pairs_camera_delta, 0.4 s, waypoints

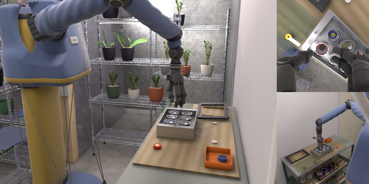R 198 51 1408, 2 97 25, 33 23 -92, 54, tips 0 -39 176, 15 38 178, -15 38 178. Base. Camera 551, -1 -97 -26

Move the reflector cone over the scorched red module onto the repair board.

position x=-5 y=+11 z=+5 rotation rx=-0.1 ry=-10.1 rz=-2.3 grip=+1 thumb thumb_x=+0 thumb_y=+0 thumb_z=+0 index index_x=+0 index_y=-1 index_z=+0 middle middle_x=+0 middle_y=+0 middle_z=+0 | base forward=+0 left=+0 turn_left=+0.0
